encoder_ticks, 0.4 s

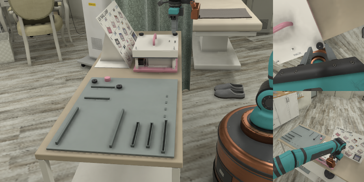R joints -1 -5 110 0 75 167, 594 7 155, 0 0 -100, 24 -97 0, 42. Camera -35 1363 610, 48 -73 -48, -85 -53 -5
2038,1986,3302,2047,2901,3948,42

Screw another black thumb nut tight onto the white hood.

1940,2002,3252,2050,2939,3665,42
